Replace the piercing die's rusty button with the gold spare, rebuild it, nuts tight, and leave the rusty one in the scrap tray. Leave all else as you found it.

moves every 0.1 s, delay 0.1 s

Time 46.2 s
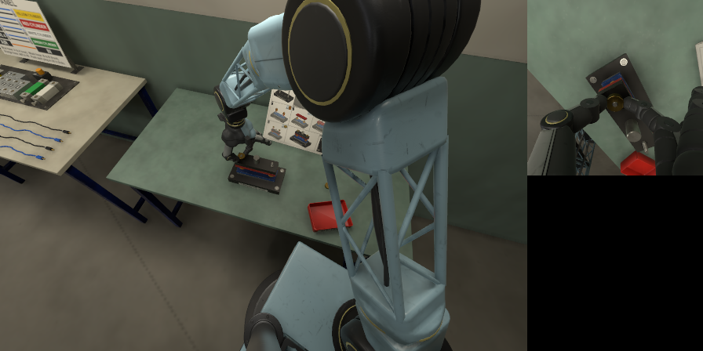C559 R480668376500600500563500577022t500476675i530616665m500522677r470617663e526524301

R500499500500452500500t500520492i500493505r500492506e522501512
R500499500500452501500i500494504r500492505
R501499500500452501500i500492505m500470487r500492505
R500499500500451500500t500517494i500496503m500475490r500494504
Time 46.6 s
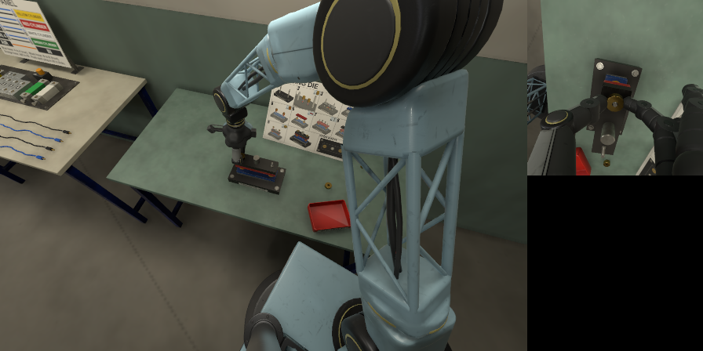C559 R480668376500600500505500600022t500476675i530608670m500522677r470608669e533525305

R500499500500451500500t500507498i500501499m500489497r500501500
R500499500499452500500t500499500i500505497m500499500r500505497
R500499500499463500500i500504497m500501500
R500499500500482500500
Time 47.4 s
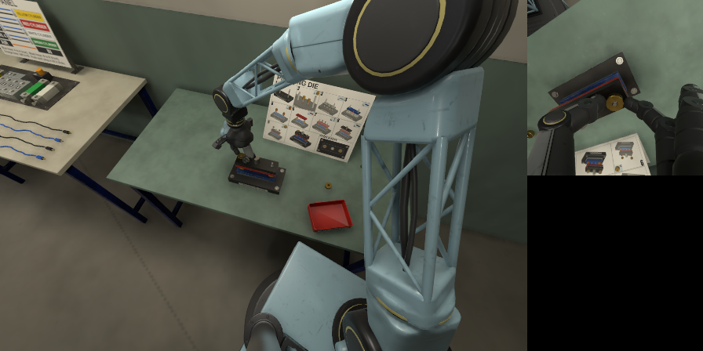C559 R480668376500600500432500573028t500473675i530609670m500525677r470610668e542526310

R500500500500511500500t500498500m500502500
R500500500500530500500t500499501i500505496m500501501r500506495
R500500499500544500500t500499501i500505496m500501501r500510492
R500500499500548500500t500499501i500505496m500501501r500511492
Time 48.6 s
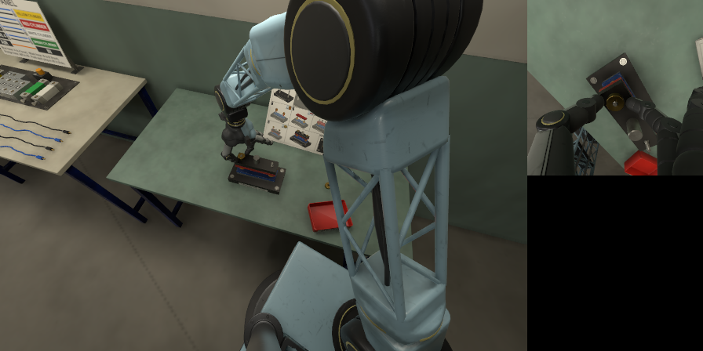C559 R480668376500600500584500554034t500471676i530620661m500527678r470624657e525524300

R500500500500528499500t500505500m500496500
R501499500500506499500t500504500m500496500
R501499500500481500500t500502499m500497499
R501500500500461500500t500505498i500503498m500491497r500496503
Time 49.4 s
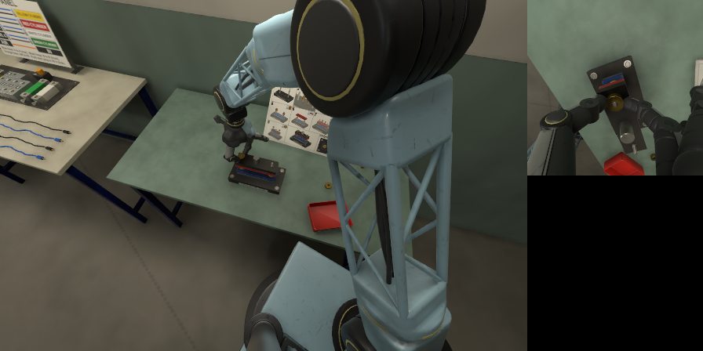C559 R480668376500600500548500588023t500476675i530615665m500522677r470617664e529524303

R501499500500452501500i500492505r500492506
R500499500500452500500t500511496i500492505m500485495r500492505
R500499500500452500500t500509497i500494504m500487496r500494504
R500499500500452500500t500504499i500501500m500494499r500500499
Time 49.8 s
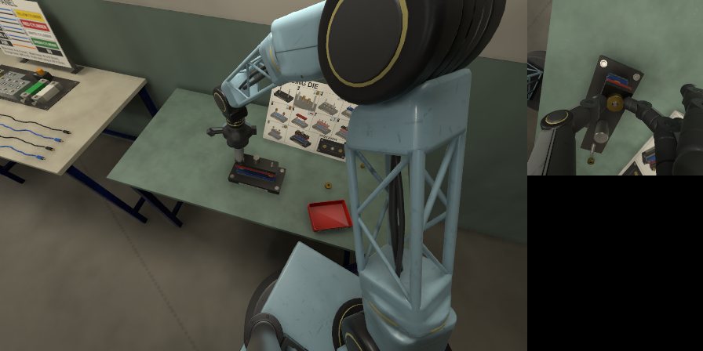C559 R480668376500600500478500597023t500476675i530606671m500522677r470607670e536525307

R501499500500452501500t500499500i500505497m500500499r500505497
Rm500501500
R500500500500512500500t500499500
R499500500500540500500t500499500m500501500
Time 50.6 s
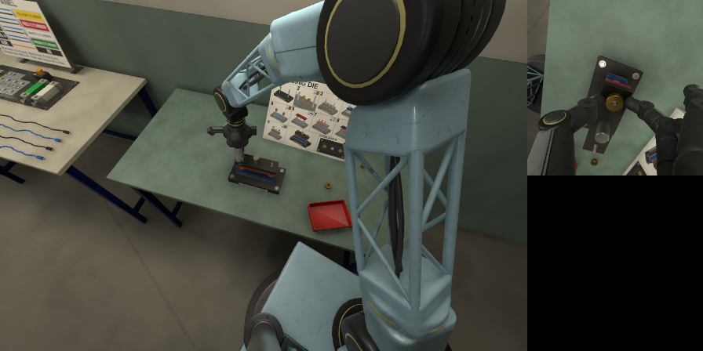C559 R481668376500600500518500598032t500471676i530611668m500527678r470612667e532524304

R500499500500548500500i500508494m500501500r500507494
R500499500500548500500t500499500i500511492r500509493
R500500500500548499500t500503500i500511491m500498501r500510492
R500500499500548499500t500505500m500496501
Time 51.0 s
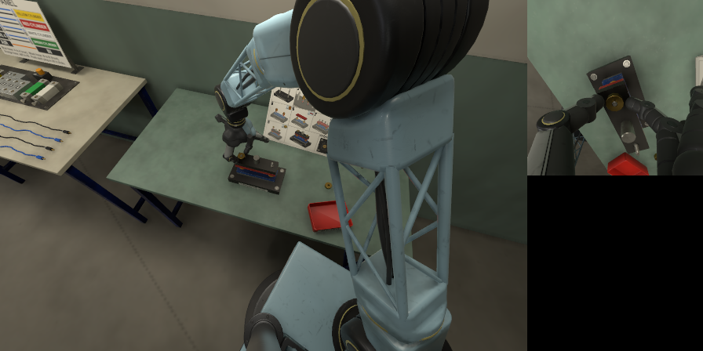C559 R481668376500600500579500562033t500470676i530621661m500527678r470622659e524524300

R500500500500545500500t500505500m500496500
R501500500500528500500t500505500m500495500
R500500500500507500500t500503499i500499500m500495498r500500499
R500500500500481500500t500507497i500495504m500489496r500497502
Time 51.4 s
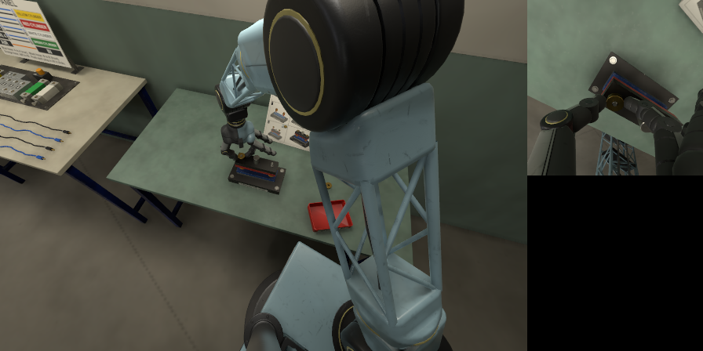C559 R480668376500600500597500523026t500474676i530624657m500524678r470623658e520524297

R500499500500461500500t500510496i500493506m500483493r500494505
R500499500500452500500t500510496i500492506r500493505
R500499500501451500500t500511496i500492506m500483494r500494504e521500511
R500499500500451500500i500492506r500496503
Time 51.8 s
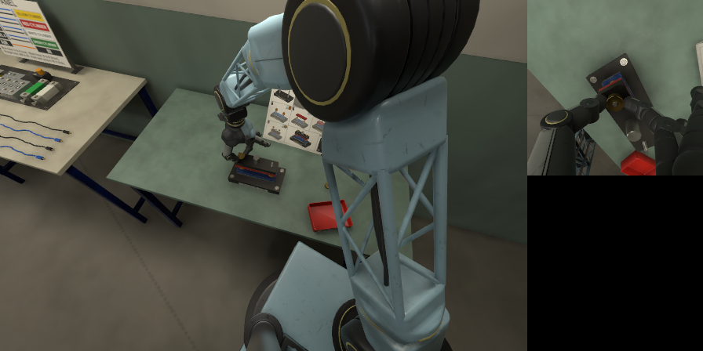C559 R480668376500600500570500571023t500476675i530616664m500522677r470612668e524524300

R501499500500451501500t500510497i500492505
R500499500500452501500i500492505r500502499
R500499500500452500500i500492505
R500499500500452500500t500509497i500494504m500486495r500499500
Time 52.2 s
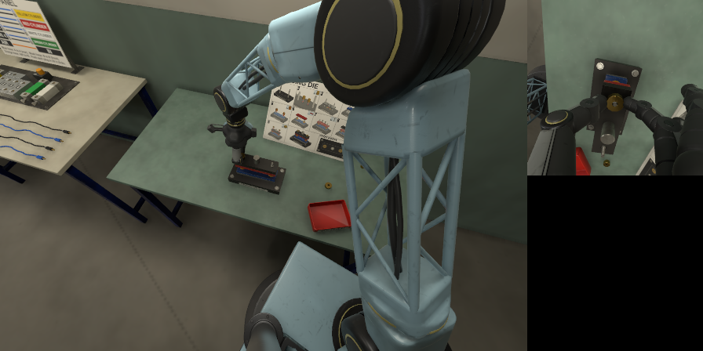C559 R480668376500600500496500600023t500475675i530606671m500522677r470609670e534525306

R500499500500452500500t500504499i500499500m500494498r500499500
R501499500500451501500t500500499i500504497m500501500r500501500
R500499500500473500500t500499500r500499501
R500499500500512500500m500501500r500498502
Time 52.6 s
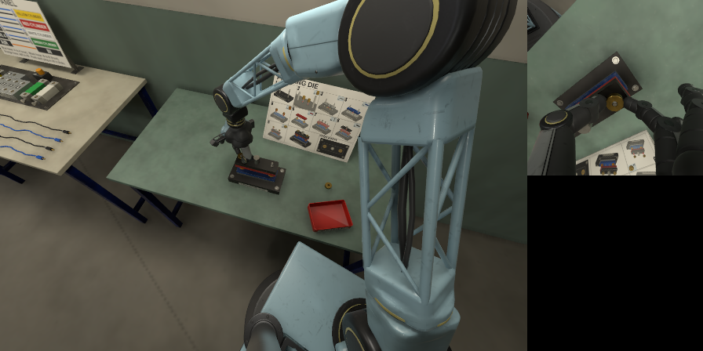C559 R481668376500600500439500580026t500474676i530605671m500523678r470608670e540526309

R499500500500540500500t500499500m500501500r500499501
R500500500500549500500t500498500m500502500r500501499
R501500500500549500500t500497500m500504500
R500499499500549500500m500503500
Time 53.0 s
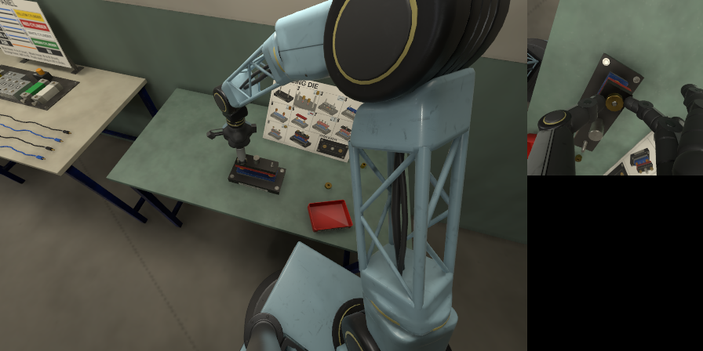C559 R480668376500600500490500600029t500472676i530607669m500525678r470606671e536525307

R500500499500549500500i500504498r500506496
R500500500500548500500t500499500i500509494m500501500r500511493
R500500500500548500500t500499500i500511492r500517488
R500500500500548500500t500503500i500514490m500498500r500517486
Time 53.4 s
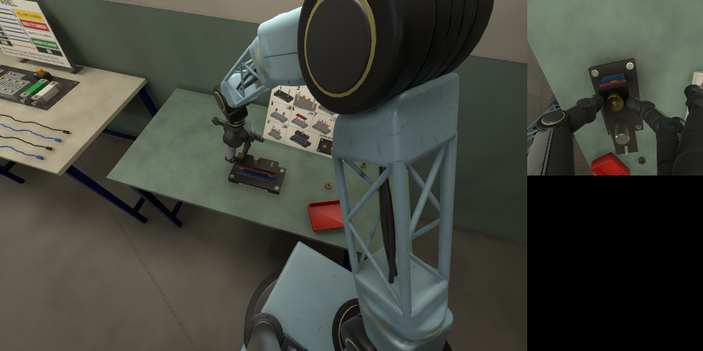C559 R480668376500600500559500581034t500470676i530613666m500528678r470610669e528524302

R500500499500548500500t500505500m500495500
R500500500500545500500
R500499500500528500500t500505500m500495500
R501499500500510500500t500501499m500498499r500501500
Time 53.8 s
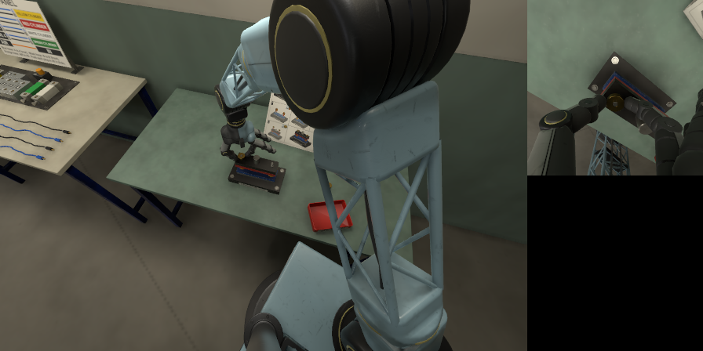C559 R480668376500600500597500526027t500474676i530624657m500524678r470624657e521524298

R501500500t500504498i500496503m500492497r500496504
Rt500509497i500493506m500486495r500493506
R500500500500496499500t500511496i500493506m500484494r500493506
R500499500500479500500t500511497i500492506r500492506
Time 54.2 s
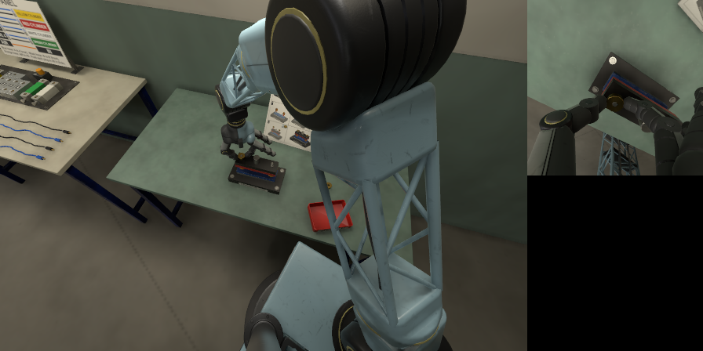C559 R481668376500600500597500523024t500475675i530620661m500522677r470620661e520524298

R500499500500461500500i500492506m500484495r500492506
R500499500500453500500i500492506r500492506
R500499500500451500500i500492505r500492505
R501499500500451501500i500492505r500492505
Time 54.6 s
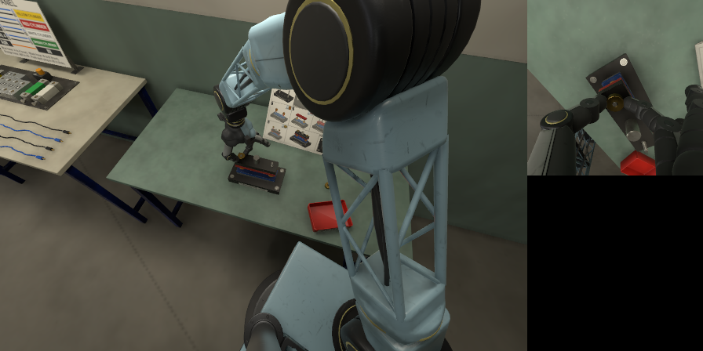C559 R480668376500600500563500578023t500476675i530609669m500522678r470610668e527524301

R501500500500452501500i500492505r500492505
R500500500500452500500i500492505r500492505
R500499500500452500500
R501499500500452500500t500509497i500497501m500487496r500497501
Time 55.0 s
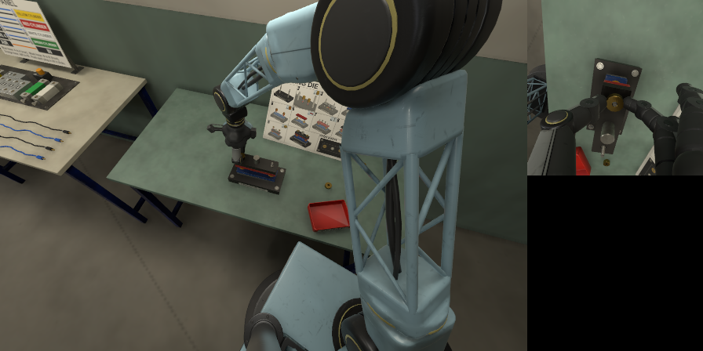C559 R480668376500600500505500600023t500475676i530601674m500522678r470602674e532524305

R501500500500452501500t500504499i500501499m500494498r500501499
R500500500500451501500t500499500i500504498m500500499r500504498
R501499500500473500500m500501500
R500500500500512500500t500499500
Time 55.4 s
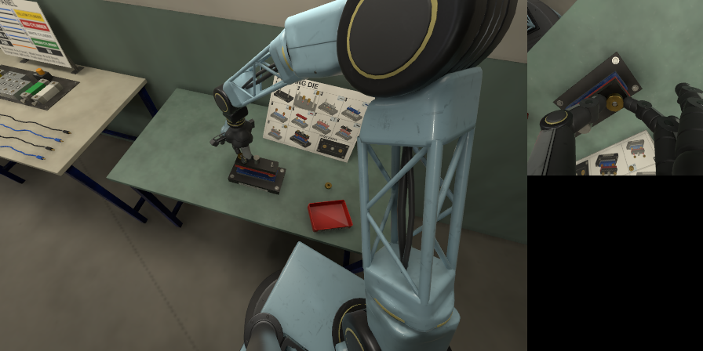C559 R480668376500600500439500580026t500474676i530602673m500523678r470603673e540526309

R499500500500540500500t500499500m500501500
R500500500500549500500t500498500m500502500
R501499500500549500500t500496500m500504500
R500499499500549500500m500503500
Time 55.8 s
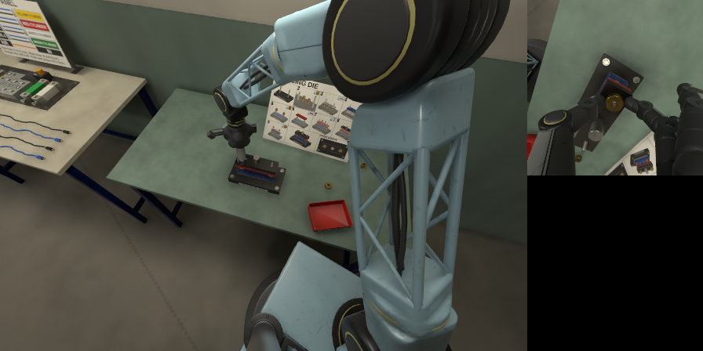C559 R481668376500600500500500600031t500471676i530603673m500526678r470604673e534524305

R500500499500548500500t500498500i500507496r500507496
R500501500500548500500i500513492m500501500r500512492
R500500500500548500500i500515489m500501500r500515489
R500499500500548500500t500503500i500515488m500498500r500514488e486500492
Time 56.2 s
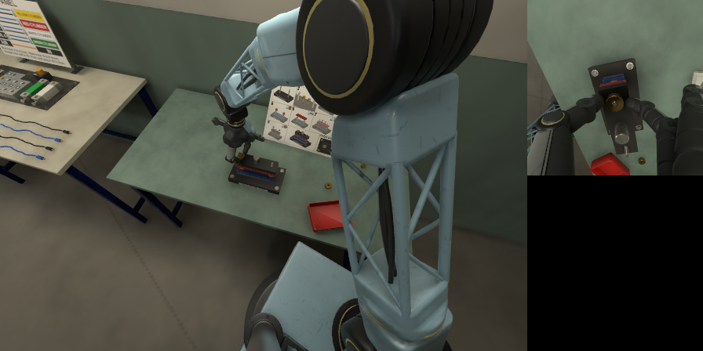C559 R481668376500600500566500575035t500469676i530614666m500528678r470613667e526524301

R500500500500548500500t500505500m500495500
R500500500500545500500t500505500i500508493
R500499499500528500500t500505500m500495500
R500499499500507500500t500502499m500498499r500505495
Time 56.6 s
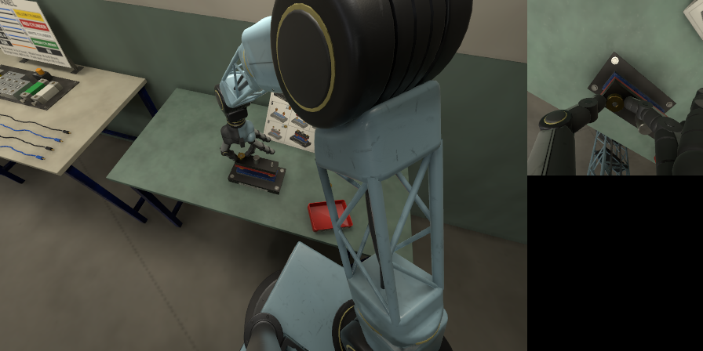C559 R480668376500600500597500526027t500474676i530623659m500524678r470619662e522524298

R501499500500481500500t500505498i500499500m500491497r500503497
R500499500500461500500t500510497i500496503m500485495r500499501
R500499500500452500500t500511496i500493506m500483494r500496504
R500499500500451500500t500511496i500493505m500483494r500494504
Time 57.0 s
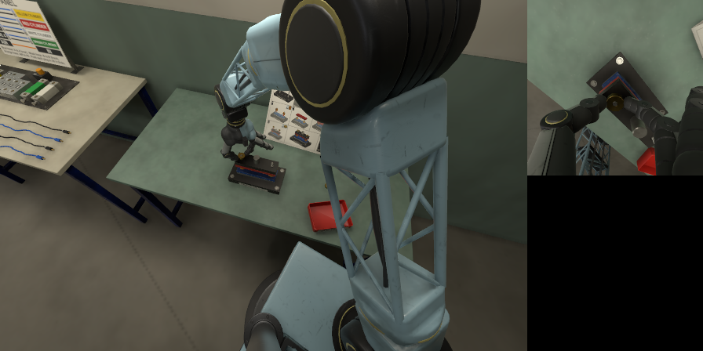C559 R480668376500600500582500557023t500475676i530617664m500522678r470617664e524524299

R500499500500451500500t500511496i500495504r500493505
R500499500500452500500i500496503m500483494r500492505
R500499500500452500500i500494504r500492505
R500499500500452501500i500497502r500493504
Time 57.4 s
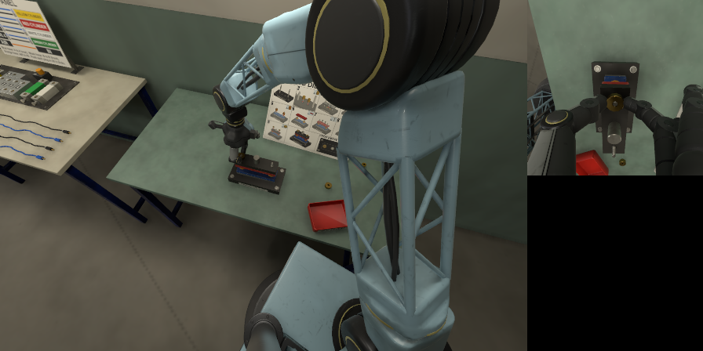C559 R480668376501600500514500599023t500476675i530609669m500522678r470607670e532524304

R501499500500451501500t500509497m500486495r500495503
R501499500500451500500t500504499i500502499m500494498r500501500
R500499500500452500500t500499500i500502498m500501500r500504498
hold
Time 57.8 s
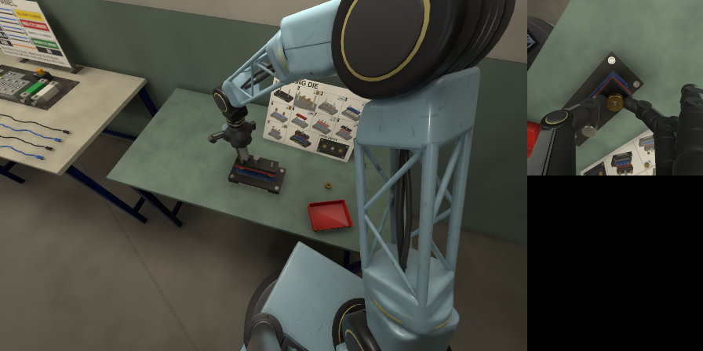C559 R481668376500600500452500588024t500475676i530609670m500523678r470605672e538525308

R500500500500512500500m500501500
R500500500500540500500t500499500
R500500500500549500500t500498500m500502500
R500499500500549500500t500496500i500506496m500504500
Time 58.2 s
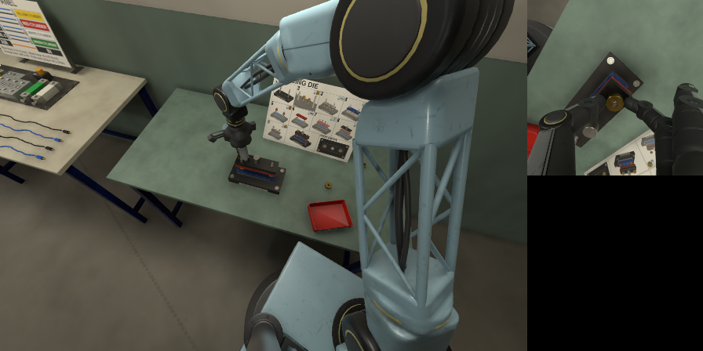C559 R481668376500600500472500596028t500473676i530604673m500524678r470608670e538525308

R500500500500549500500
R500500499500549500500i500509494r500504497
R501500499500548500500t500499500r500510493
R500500500500548500500i500514490r500511492
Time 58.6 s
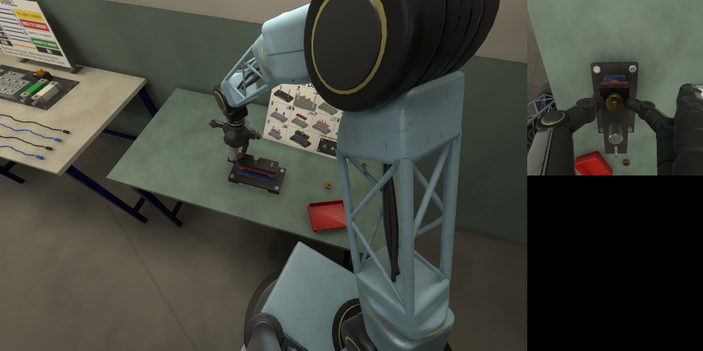C559 R480667376500600500544500590035t500470676i530608670m500528678r470610669e530524303

R500500500500548500500t500503500i500516487m500497500r500513489
R500500500500548500500t500505500i500513489m500495500
R500499499500545500500t500505500
R500499500500528499500t500505500m500495500
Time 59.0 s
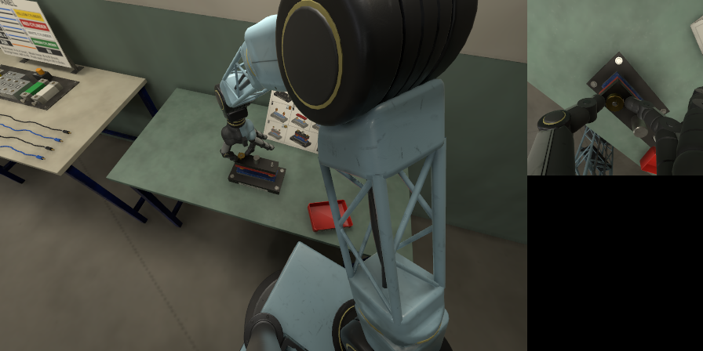C559 R480667376499600500595501531028t500473676i530621660m500524678r470620661e521524298

R500500500500506499500t500501499m500498499r500505496
R500500500500481500500t500505498i500501499m500492497r500503498
R501500500500461500500t500509497i500497502m500485495r500498501
R501499500500452500500t500510497i500493505m500483494r500493506
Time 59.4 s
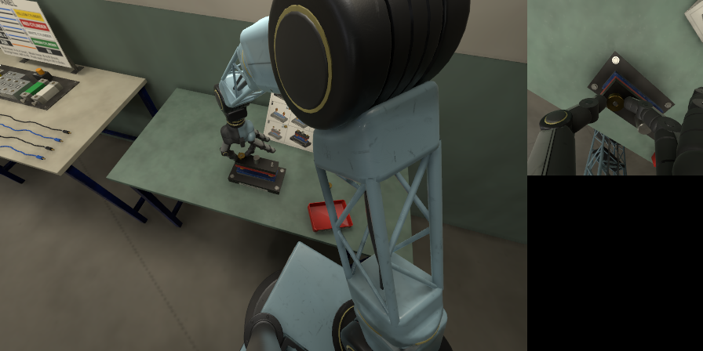C559 R481667376500600500591500541025t500475675i530620661m500523678r470622660e521524298

R500499500500451500500t500511497i500493505r500492506
R500499500500451501500i500496503m500484495r500492506
R500499500500452501500i500499501r500492506
R500499500500452500500r500492505
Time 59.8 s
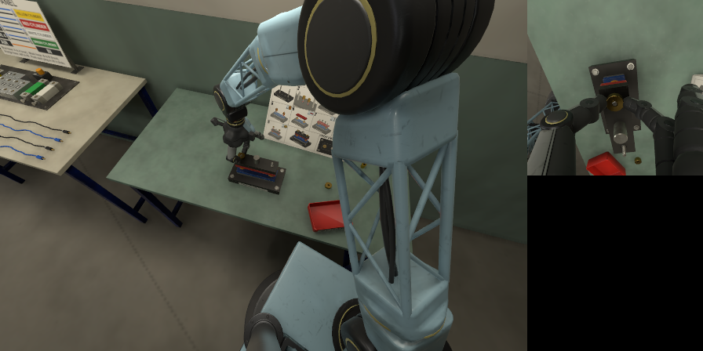C559 R481667376500600500540500592023t500475675i530608671m500522678r470612667e528524302

R500499500500452500500
R500500500500452501500t500509497i500500499m500486495r500498501
R500500500500451501500t500504499i500499500m500494498r500503499
R500499500500451500500t500499500m500501500
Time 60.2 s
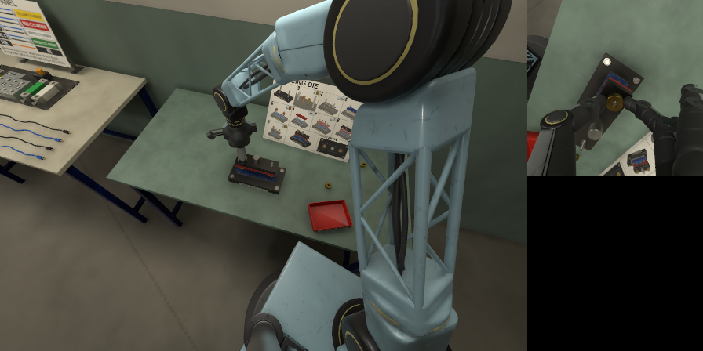C559 R480668376500600500469500595023t500475676i530607670m500522678r470606671e536525306

R500499500500463500500i500497502r500502499
R501500500500482500500t500499500m500501500
R501500500m500501500
Rt500498500i500499501m500502500
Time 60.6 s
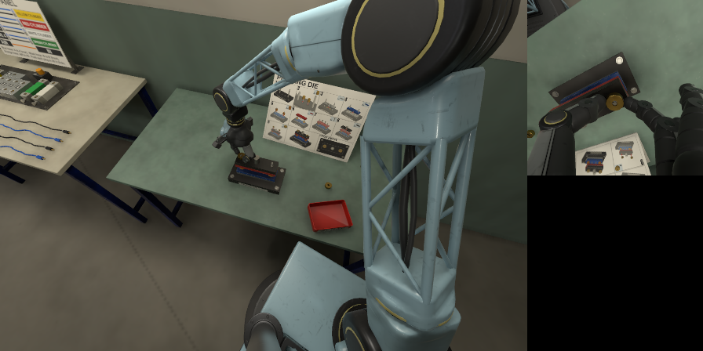C559 R481667376500600500431500573027t500473676i530605672m500524678r470609669e541526310

Rt500496500m500504500
Rt500495500i500501499m500503500
Rt500498500i500508495m500503500r500504497
R500500500500509500500i500513491r500509493e500500500
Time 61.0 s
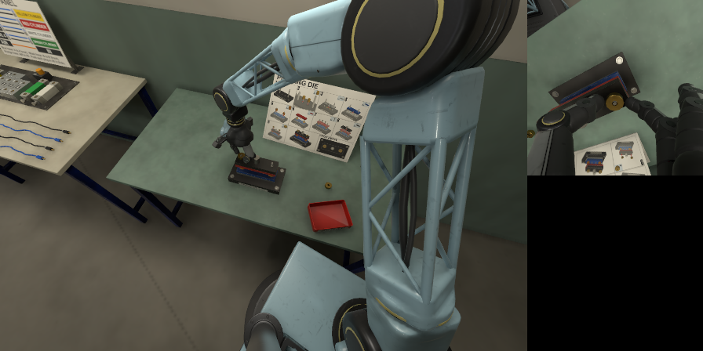C559 R481667376500600500432500573034t500469676i530605672m500527678r470609669e541526310

R500500500500528500500i500513491r500509493
R500500500500543500500r500510492
R500500499500549500500i500505496r500508494
R500499499500549500500i500505496
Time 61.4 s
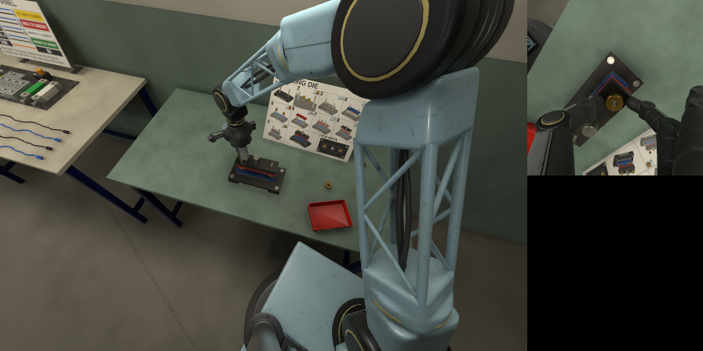C559 R480668376500600500471500596036t500469676i530617664m500528678r470620661e538525308

R500499500500548500500i500505496
R500500500500548500500i500505495r500501499
R501500500500548500500r500502498
R501500500500548500500
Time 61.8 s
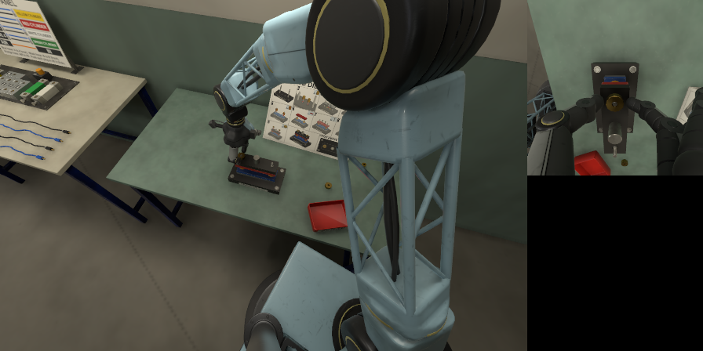C559 R480667376500600500542500591036t500469676i530622659m500528678r470623659e531524303

R500500499500548500500t500503500m500497500r500502498
R500500500500548500500t500505500m500495500
R500499500500546499500t500505500m500495500
R500499500500530499500t500505500m500495500
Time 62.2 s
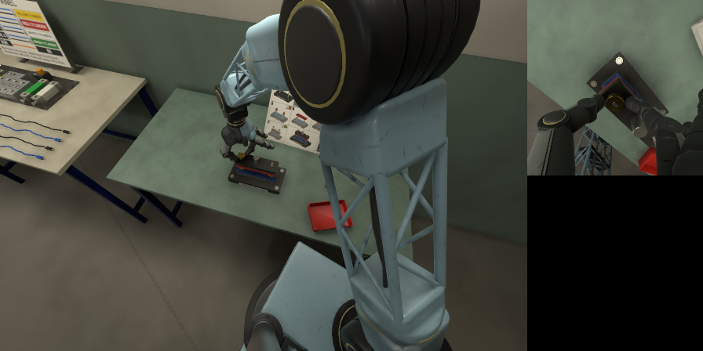C559 R481667376500600500595500532028t500473676i530624657m500524678r470622659e521524298

R500500500500509500500t500502499m500497499
R501500500500483500500t500505498i500497503m500491497r500500499
R500500499500462500500t500509497i500494505m500485495r500496503
R500499500500453500500t500511496i500493506m500483494r500493506
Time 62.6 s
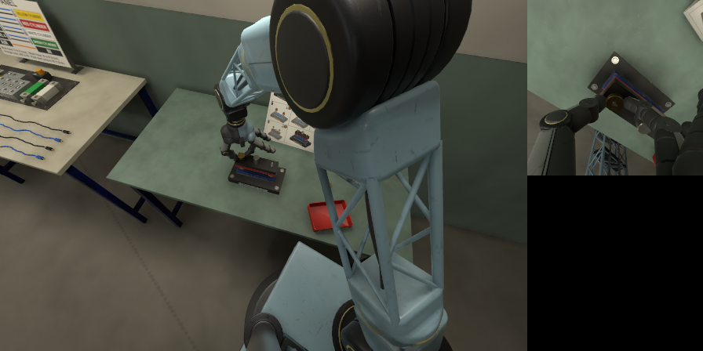C559 R480667376500600500592500540025t500475676i530623658m500523678r470620661e521524298

R500499500500451500500t500511496i500492506m500483494r500494505
R500499500500451500500i500492506r500495503
R500499500500452501500i500492506r500495503
R500499500500452501500i500492505r500497502
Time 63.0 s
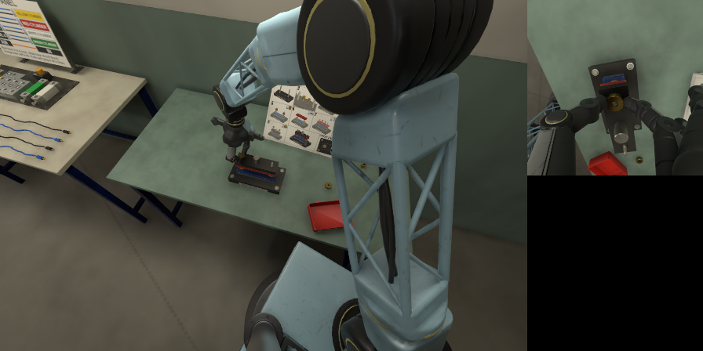C559 R480667376501600500542500591023t500475675i530614665m500522678r470609669e528524302

R501499500500452501500i500492505
R500499500500451500500t500510497i500493504m500485495r500504497
R501499500500451500500t500505499i500500501m500493498r500502499
R501499500500452500500t500499500i500505497m500500501r500501500
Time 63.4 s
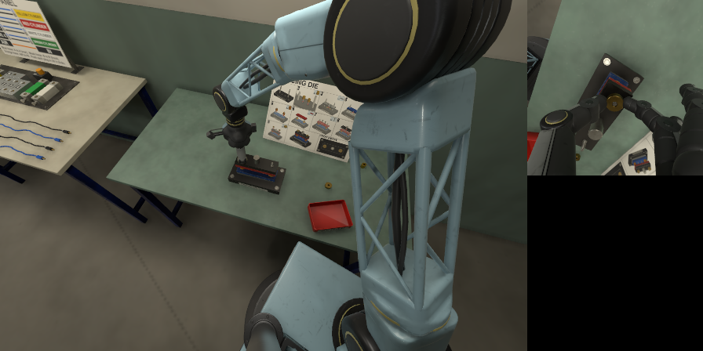C559 R480667376500600500470500595023t500475675i530605671m500522678r470605672e536525306

R501499500500470501500m500501500
R500500500500508500500
R500500500500538500500t500499499m500501499
R499500500500548500500t500498500i500501499m500502500r500502499
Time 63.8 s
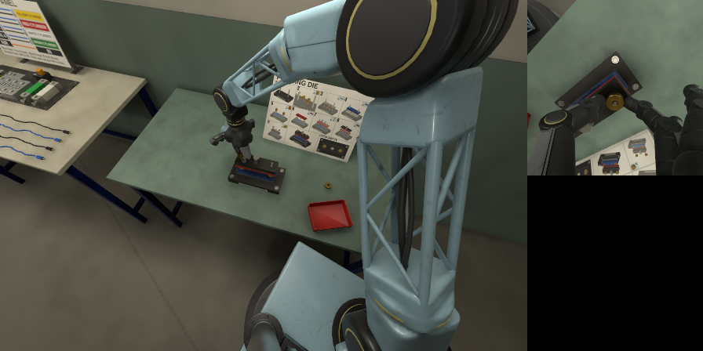C559 R480667376500600500462500592027t500473676i530610668m500524678r470605672e538525307

R501500500500549500500t500496500m500504500
R500500500500549500500
R500500499500549500500i500504498r500505497
R500500499500549500500t500499500i500509494r500510493
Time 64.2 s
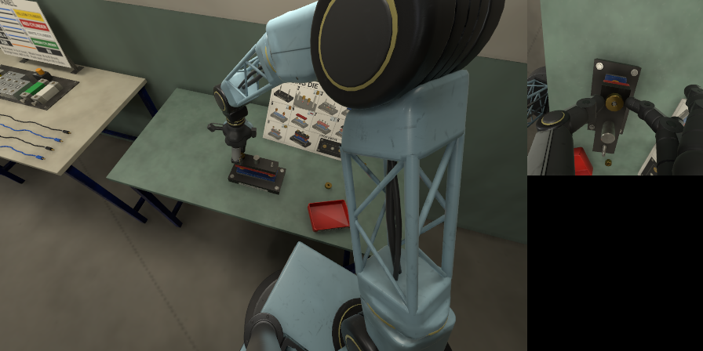C559 R480667376500600500525500597034t500470676i530611667m500527678r470606671e532524304

R500500500500548500500i500510493m500501500r500512491
R500499500500548500500t500502500i500509492m500498500r500515488
R500499500500548500500t500504500m500495500e486499492
R500500499500546500500t500504500
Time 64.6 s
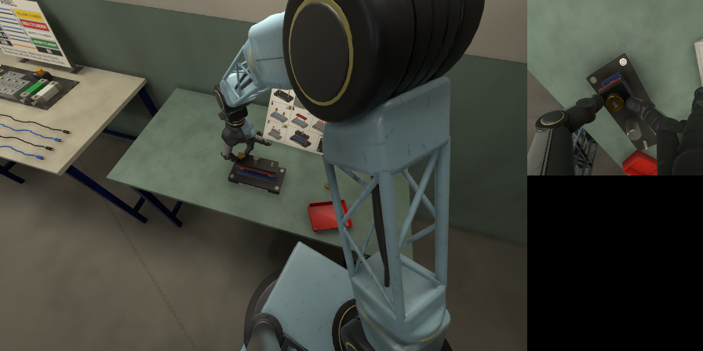C559 R481667376500600500583500555033t500470676i530622659m500527678r470620661e525524300

R500500500500530500500t500504500m500495500
R500500500500509500500t500504500m500496500
R501499500500483500500t500500501m500498499
R500499500500462500500t500503499i500498502m500493497r500499501
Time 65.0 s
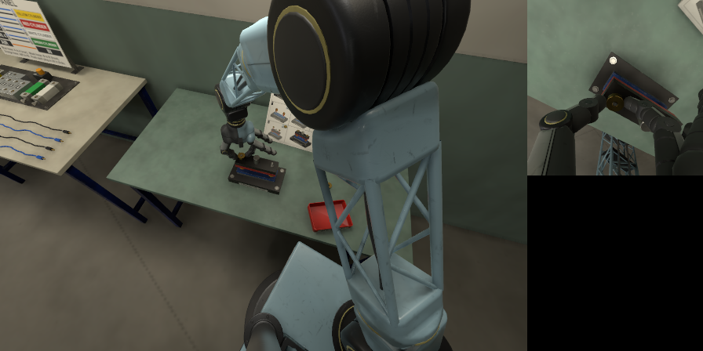C559 R481667376500600500595500533026t500474676i530624657m500523679r470625657e522524298

R500499500500453500500t500507497i500495504m500487495r500495504
R500500500500451500500t500511496i500493506m500482494r500491508
R500499500500451500500i500492506
R500499499500451500500t500511496i500492506r500492506
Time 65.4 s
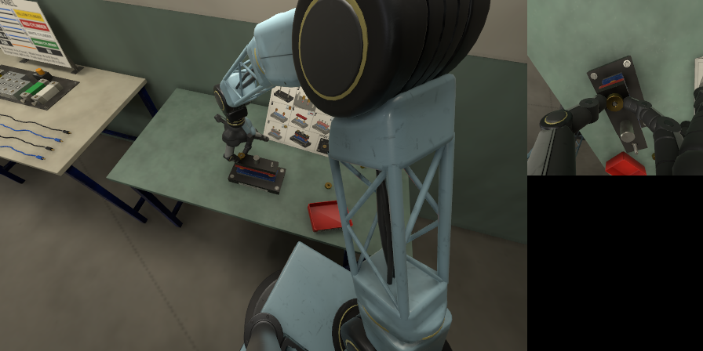C559 R480667376500600500550500587024t500475675i530618662m500522678r470618663e529524302

R500499499500452500500i500492506r500492506
R500499499500452501500i500492505r500492506
R501499500500452501500t500509497i500493504m500485495r500493504
R501499500500452500500t500504499i500499500m500493498r500499500
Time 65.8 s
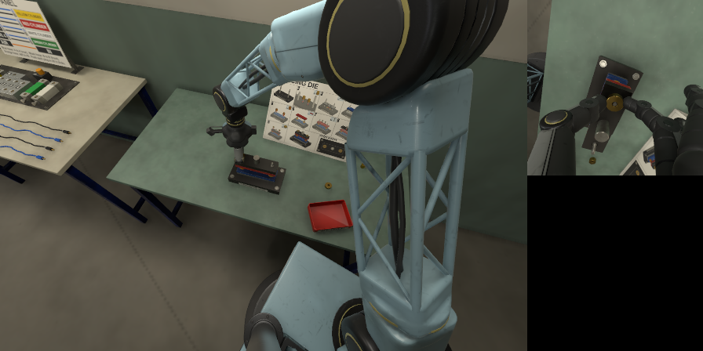C559 R480667376500600500488500599023t500475675i530609668m500522678r470610669e534524305

R500499500500452500500t500499500i500505497m500500501r500505496
R500499500500470500500m500501500
R501500500500508500500
R500500500499537500500t500499500m500501499
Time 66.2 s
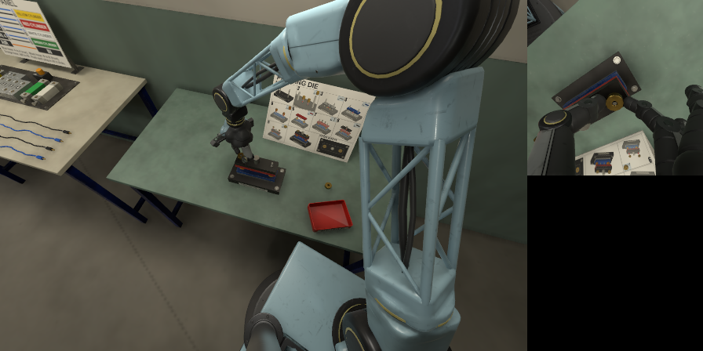C559 R480667376500600500441500581027t500473676i530612666m500524679r470612667e540526309

R500500500499548500500t500498500m500502500
R501500500500549500500t500496500m500504500
R500499499501549500500t500496500m500503500
R500499499500549500500t500498500i500503498m500503500r500502499
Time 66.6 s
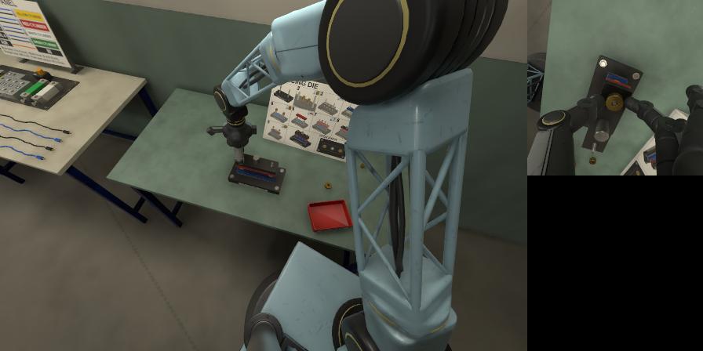C559 R481667376500600500507500600032t500471676i530613666m500526678r470613666e534525305

R500500500500548500500i500507495r500507495
R500501501500548500500i500509493r500508493
R500500499500548500500t500502500i500509493m500497500r500509492
R500499499500548500500t500505500m500495500
